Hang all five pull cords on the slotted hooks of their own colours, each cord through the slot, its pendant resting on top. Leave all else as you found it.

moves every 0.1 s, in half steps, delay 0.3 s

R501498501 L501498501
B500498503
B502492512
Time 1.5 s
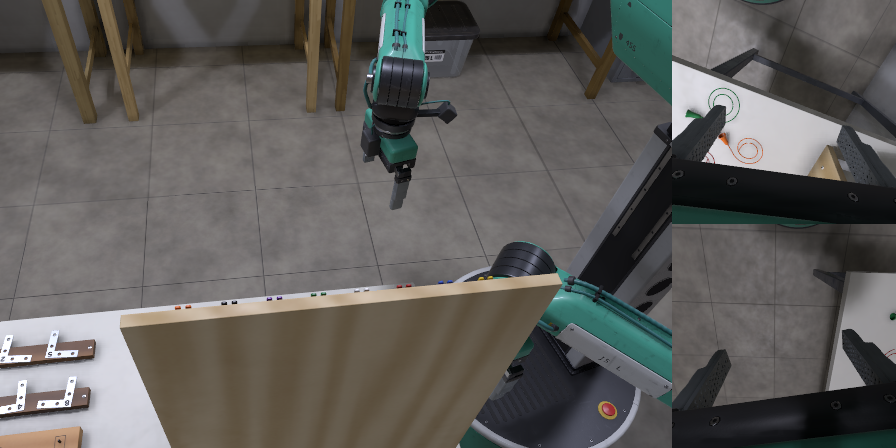C550 R533690437501600500536500407110e547643529 L566703359500600501536500407110e646654313

B504485523
B505478535
B507471545
B509465554
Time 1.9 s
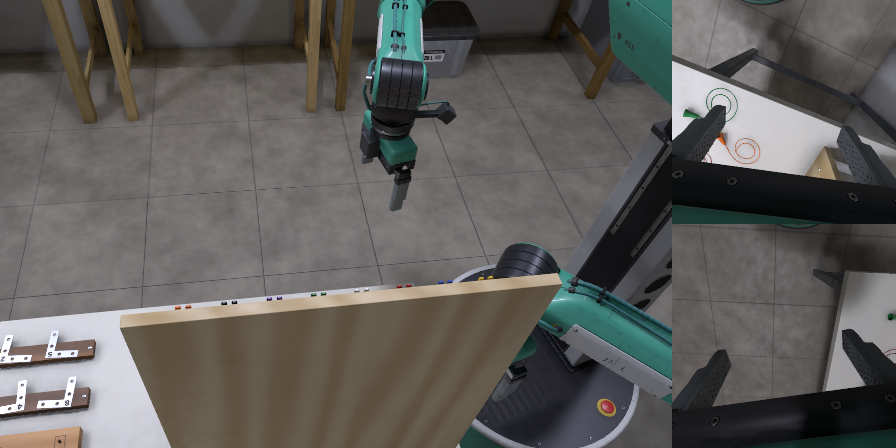C550 R532690436501600500539500408110e544643529 L567702359500600501538501408110e647654314

B510461562
B511457569
B512455572
B513452576
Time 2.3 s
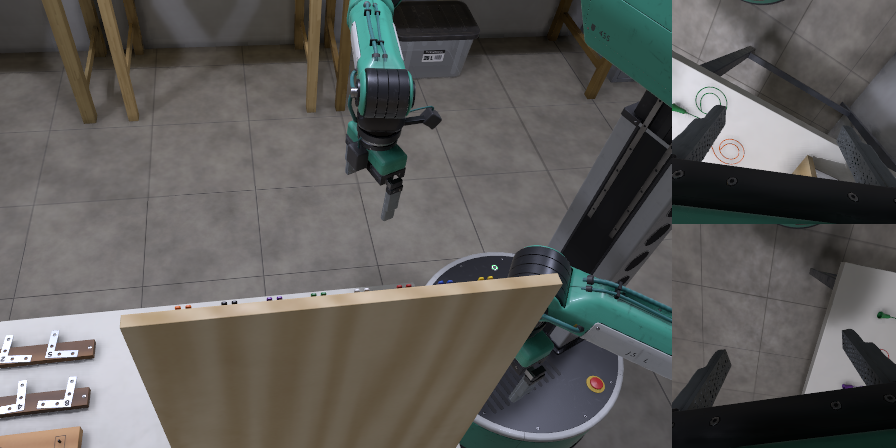C550 R527690430501600500550500413110e527643523 L571702358500600501549501413110e657654324

B513453575
B514453575
B513455571
B511458567
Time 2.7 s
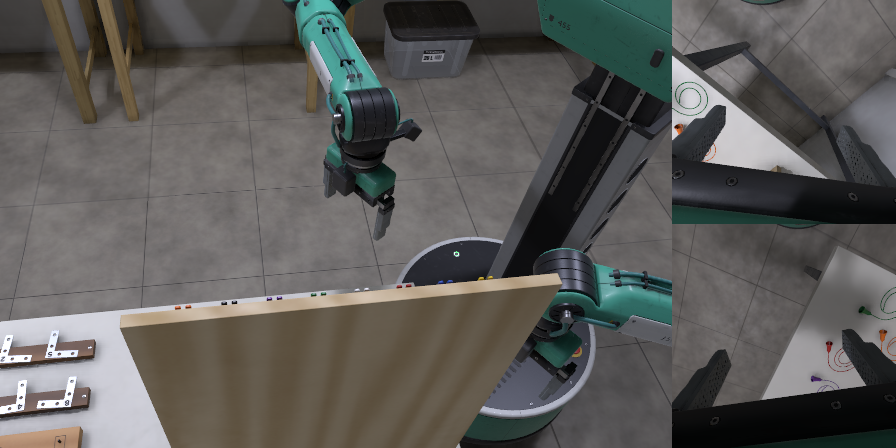C550 R519690416501600500570500429110e499643509 L580702358500600501570501428110e671654343

B510462561
B508467552
B507472543
B505480532
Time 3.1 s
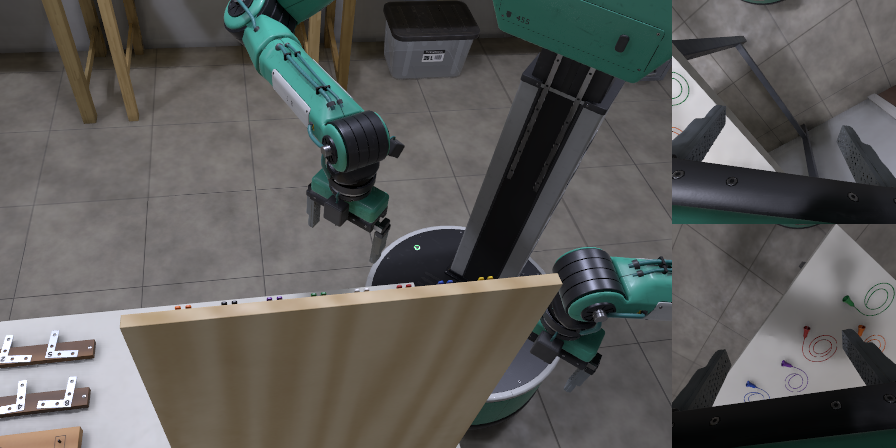C550 R516690403501600501584499445110e476643488 L588703359500600501583500445110e679654365

B503487522
B501494510
hold
hold
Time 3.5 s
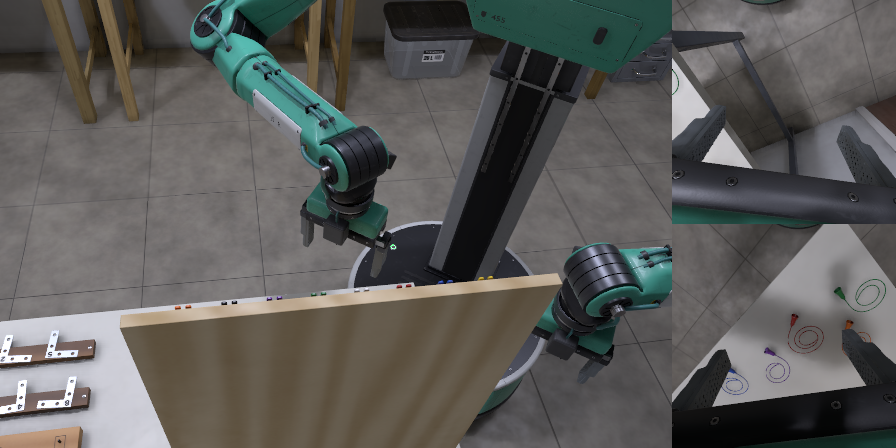C550 R515690395501600501590499456110e464643473 L592702360500600501590500455110e682654379

hold
hold
R506504494499502501495
R515514484499506501476
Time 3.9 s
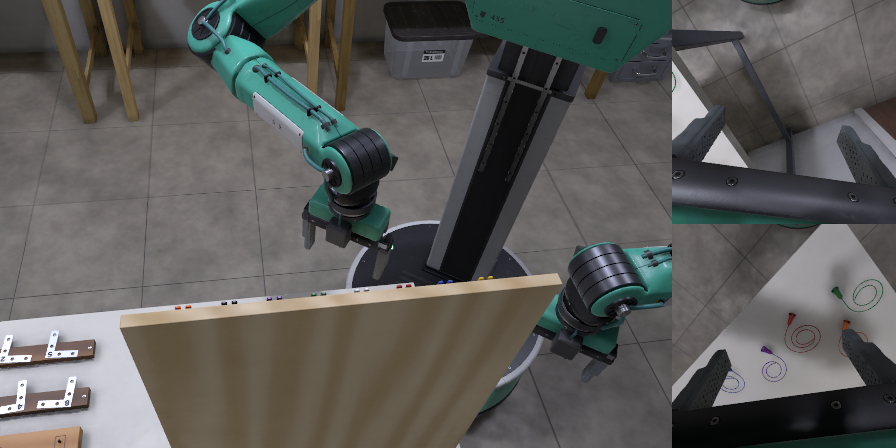C550 R515690395501600501590500457110e463643471 L593702360500600501590500456110e683654381

R532534467497512503500
R544554451494516503479
R550572445493518504500
R551580444493520504482
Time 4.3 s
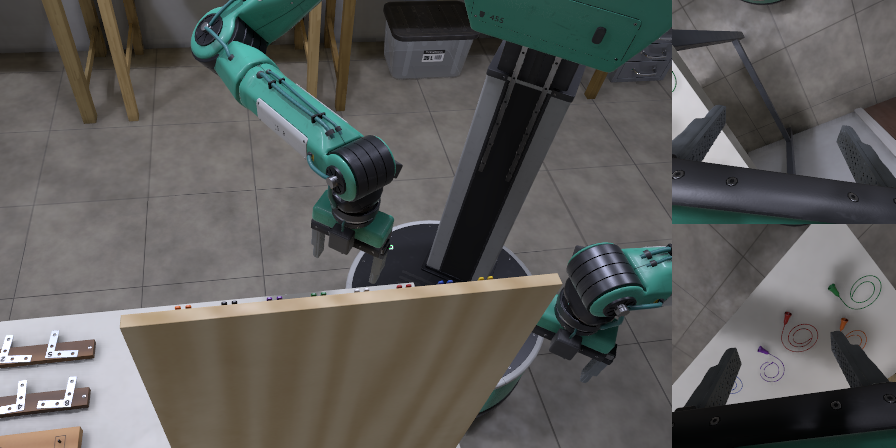C550 R517692392500600500588500453086e464644470 L592702361500600501590500456110e683654381

R550574445493518504500
R547564448493518504494
R534542461494514503500
R521520478496508502500
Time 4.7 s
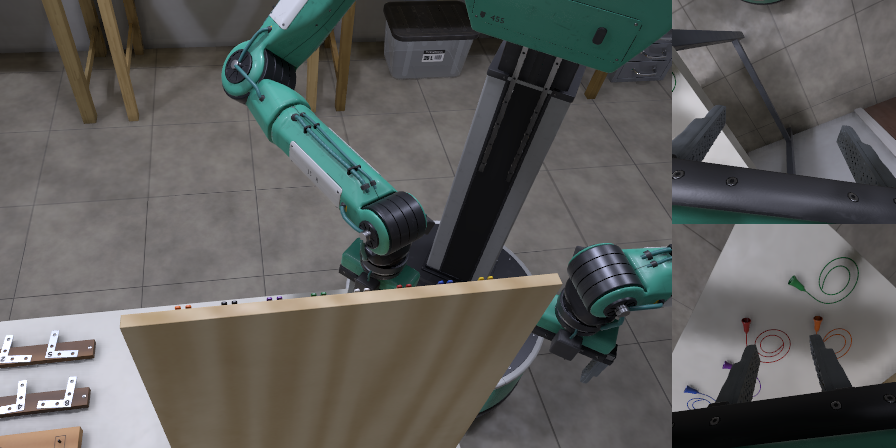C550 R528709380497600497581501441050e477653461 L592703360500600501590500456110e683654381

R508506491
hold
hold
hold
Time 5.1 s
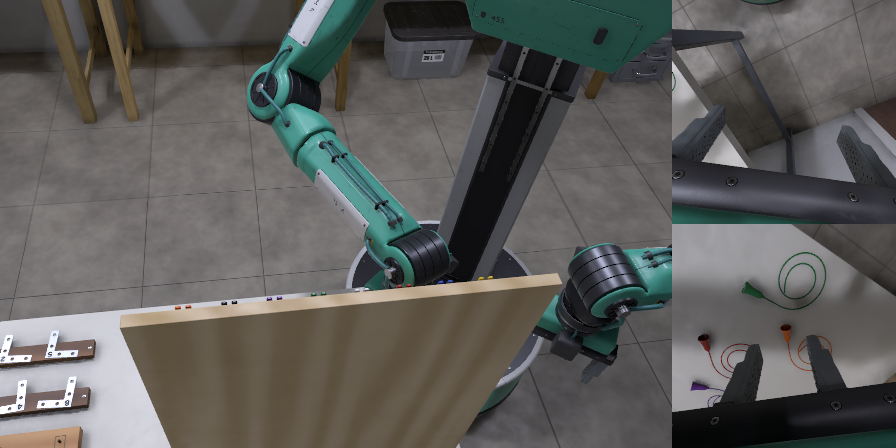C550 R535717372494600494575500434044e488657454 L593703360500600501590501456110e683654381

hold
R500498503
hold
R500496503
hold
R500498503
hold
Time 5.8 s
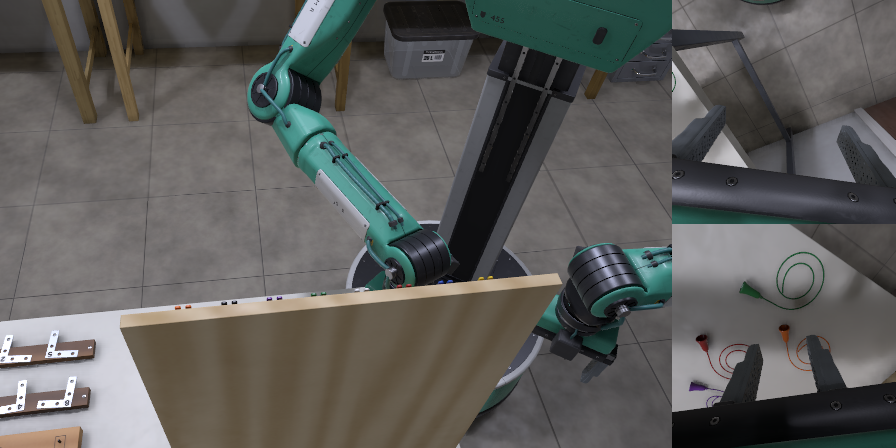C550 R535717372494600494576500434044e488658454 L593703360500600501590500456110e683654381

R500500503500500500496
R500504503
R501510501499502501491e501498496
R500524500
R499540501500502500500
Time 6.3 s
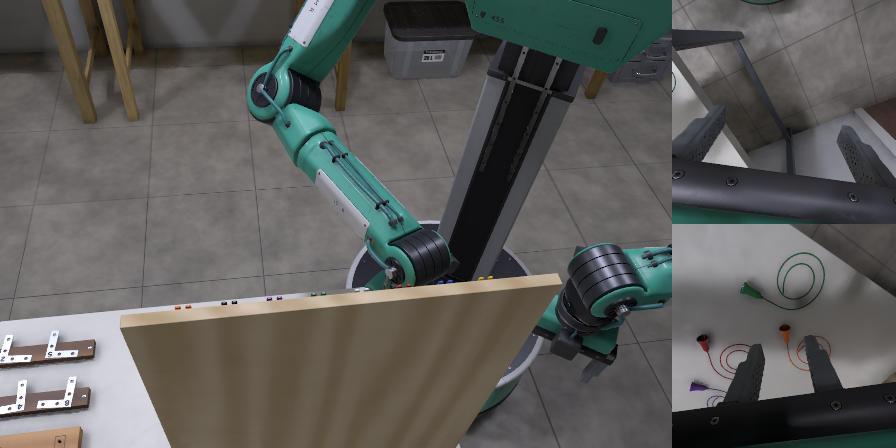C550 R535717372494600494575500434040e488658454 L593703360500600501590500456110e683654381

R500546503
R500544503
R499530501
R500514503
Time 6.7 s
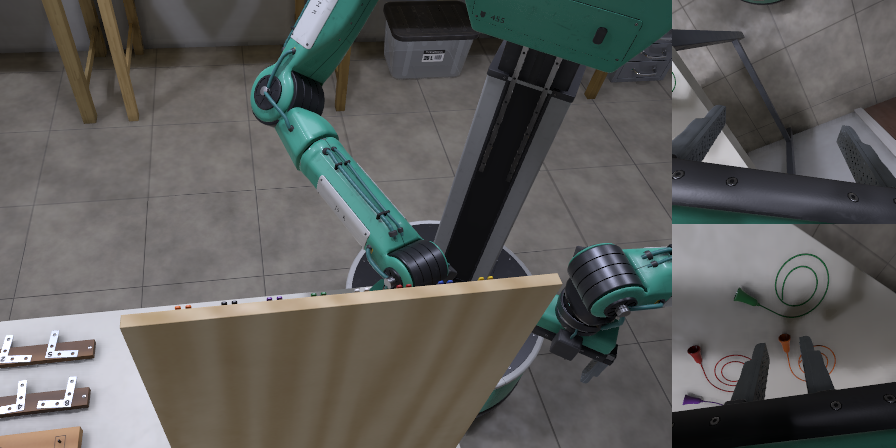C550 R535724372494600494574500433031e489658454 L593703360500600501590500456110e683654381

R500504503
hold
R500500503500502500479
hold
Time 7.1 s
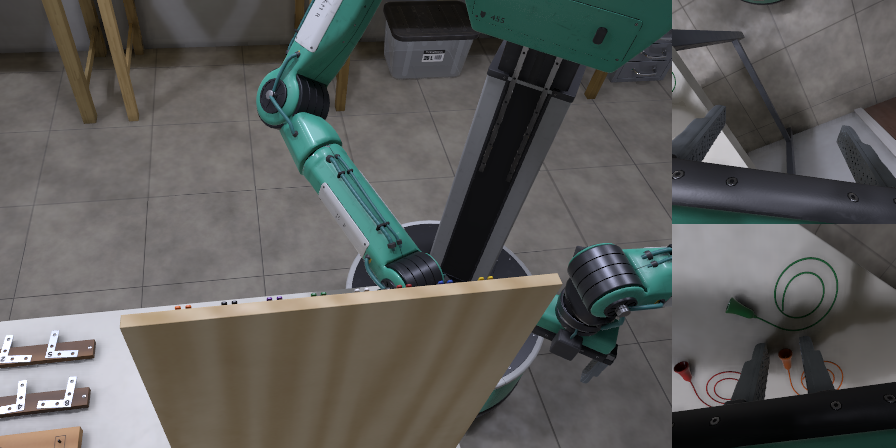C550 R535730372494600494574500433031e491660455 L593703360500600501590501456110e683654381

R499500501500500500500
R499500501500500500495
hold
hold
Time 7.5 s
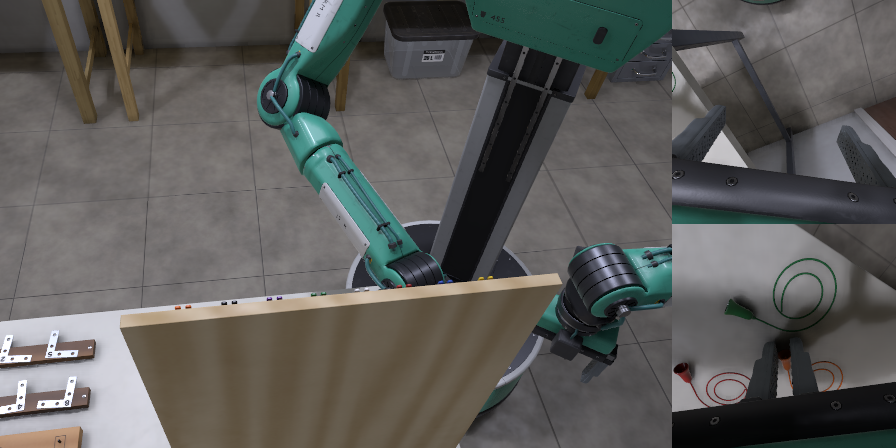C550 R536730372494600494574500433013e492660455 L593703360500600501590501456110e683654381

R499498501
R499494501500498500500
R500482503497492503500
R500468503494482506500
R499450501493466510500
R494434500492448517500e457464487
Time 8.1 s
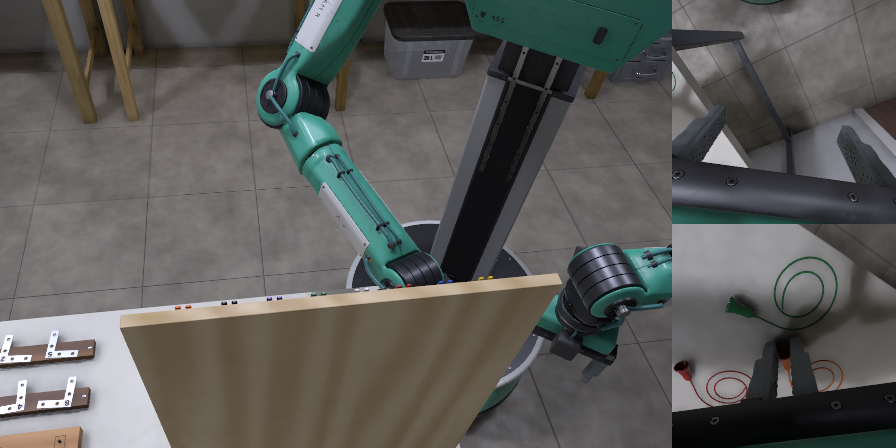C550 R535729372494600493575500434013e491660455 L593703360500600501590501456110e683654381

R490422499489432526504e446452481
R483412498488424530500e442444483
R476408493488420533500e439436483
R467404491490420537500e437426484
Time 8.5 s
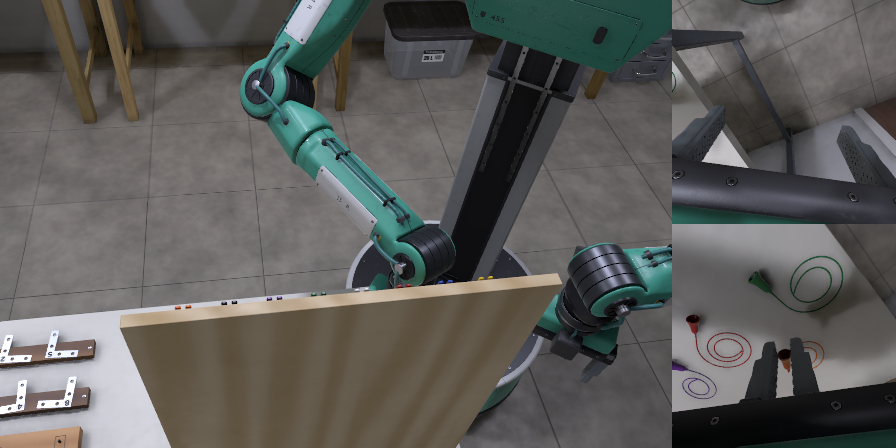C550 R534717372487598484592506461014e485656454 L593703360500600501590501456110e683654381

R459404488492422540500e438420490
R450404486492422543500e435412496
R440404482490426546500e434408506
R432402479490428548500
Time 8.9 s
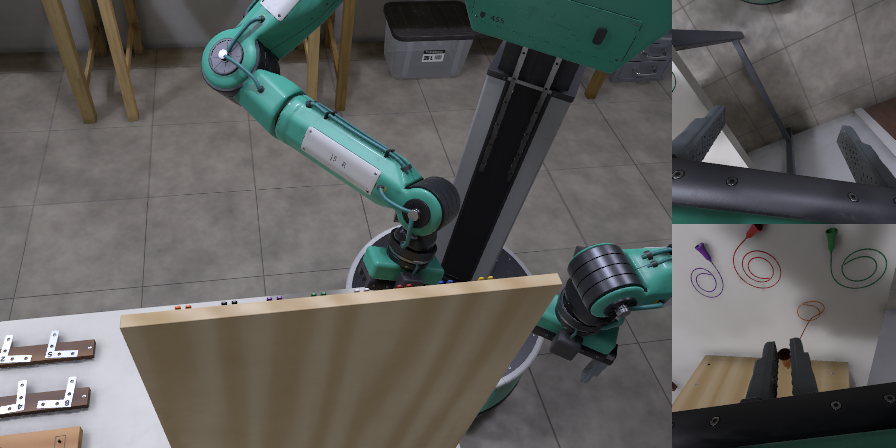C550 R528697370478590463593531519013e471641451 L592702360500600501590501456110e683654381

R426402476490430551500
R422402475491432553500
R417400474490434557500
R417402474487438557500e455410556
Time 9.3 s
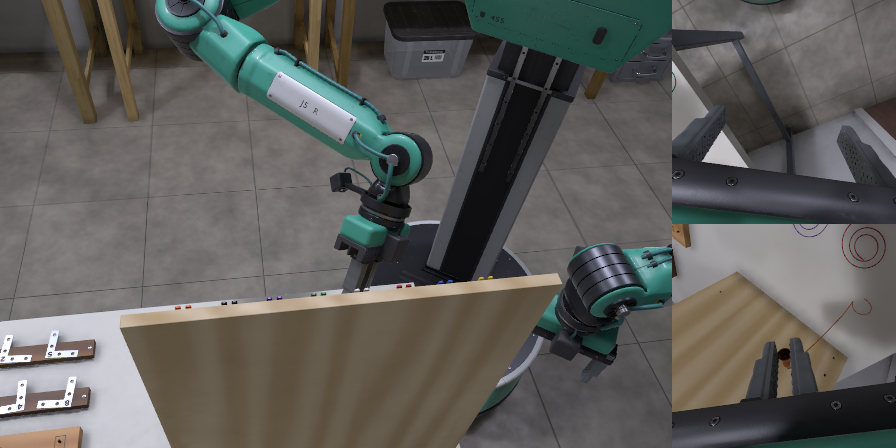C550 R514676365475578443553561559013e457621452 L592703360500600501590501456110e683654381

R419402472486440561500e462412557
R423402471486444561500
R427402466484448563500
R434402462482450565500
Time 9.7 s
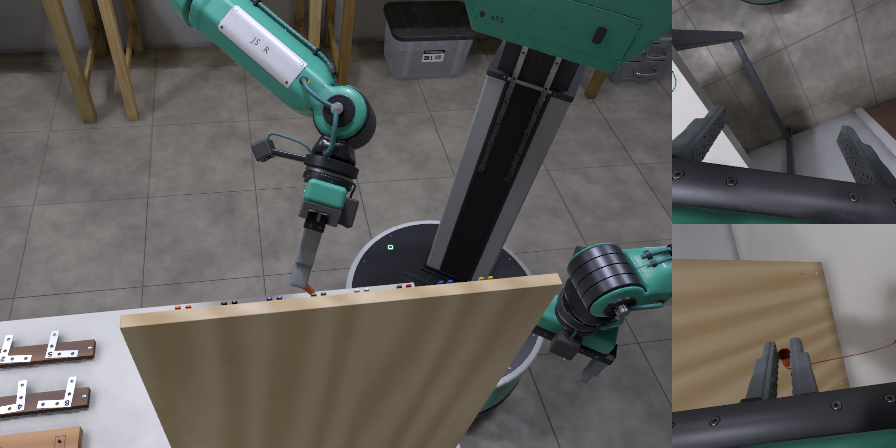C550 R496654358478561424490576564013e445600463 L592702360500600501590500456110e683654381

R445404459480454567500
R454404456479458568500
R464408454476462568500
R473414453475466567500
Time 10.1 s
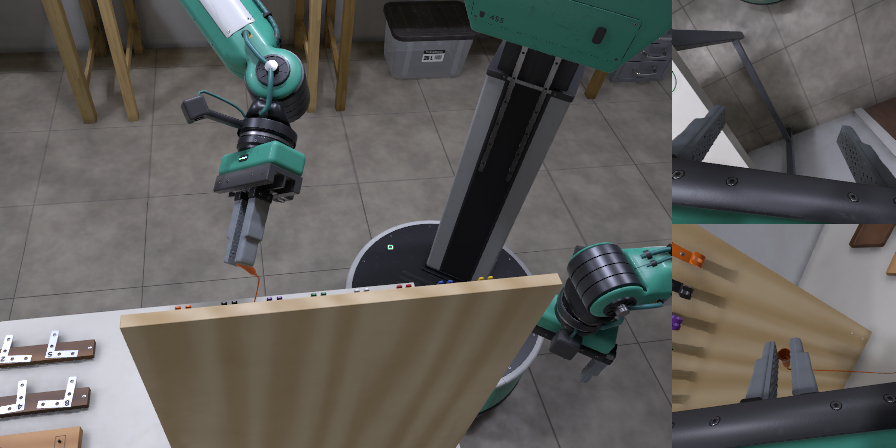C550 R480633350487541410432563538013e440585475 L592702361500600501590500456110e683654381

R481428459476474560500
R489444468477480550500
R497464477482486536500
R498478484489492523500e503512489
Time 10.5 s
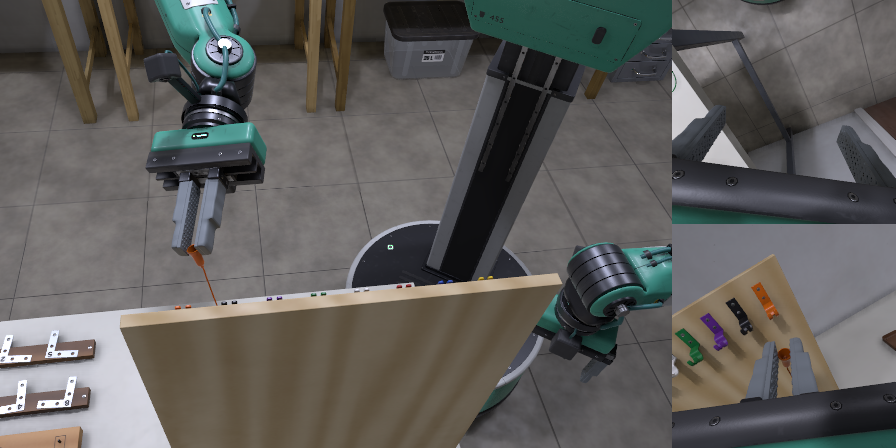C550 R472613339498519402403523506013e439579477 L592702360500600501590500456110e683654381

R501486493495496511500e503504489
R504494498497498503500e501502493
Re501502493
hold
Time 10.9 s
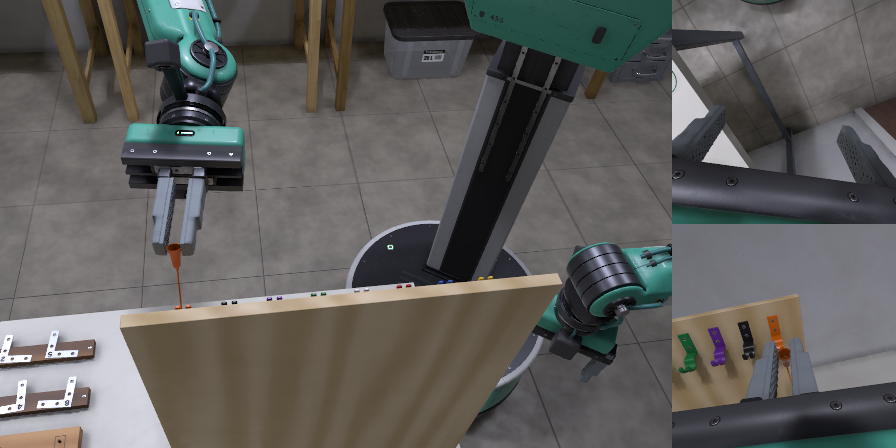C550 R470606334504508400400498496013e439582476 L592702360500600501590500456110e683654381

hold
hold
hold
hold
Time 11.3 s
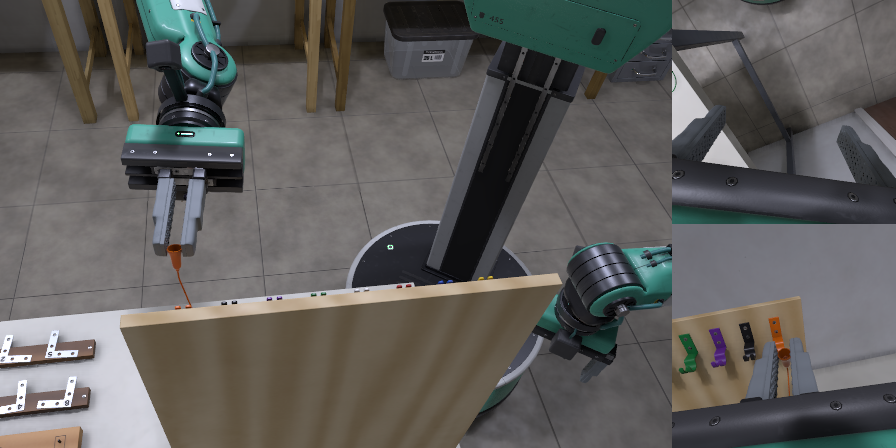C550 R471606334505507400400498495013e439582476 L592702360500600501590500456110e683655381

R504496501
hold
hold
hold
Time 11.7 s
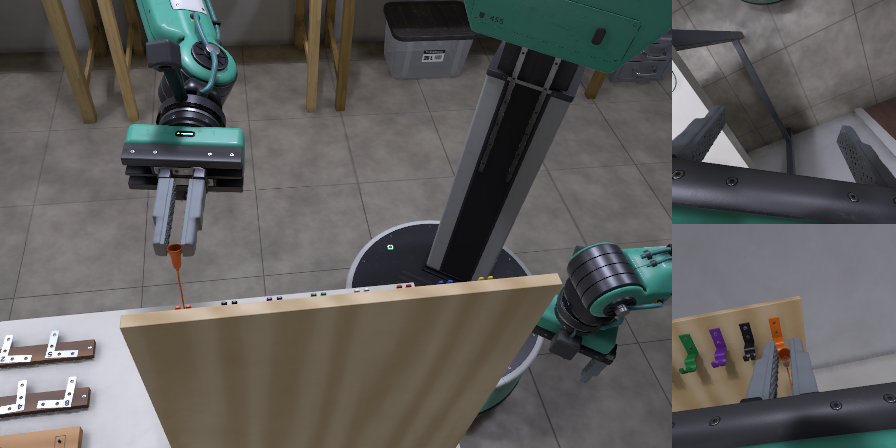C550 R471606334505507400400498495013e439582475 L592702360500600501590500456110e683655381

hold
R503496500
R506496494
R508494486
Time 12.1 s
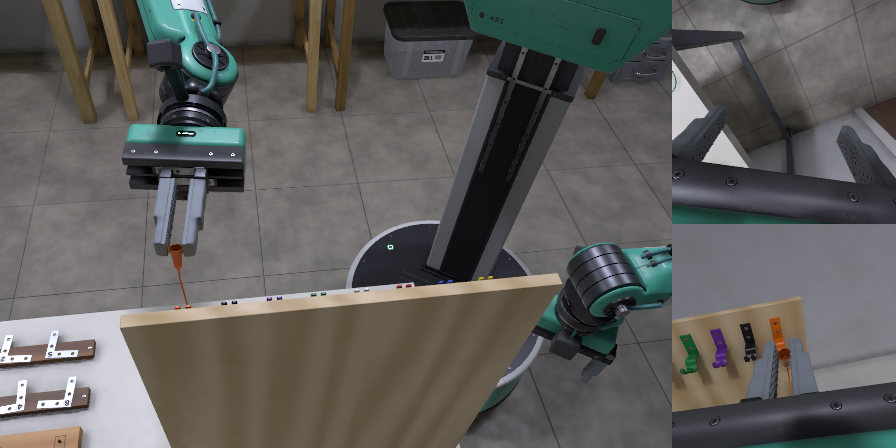C550 R471606334505507400400498495013e439581475 L592702360500600501590500456110e683655381

R509492479
R511490474
R508492477
R505494483
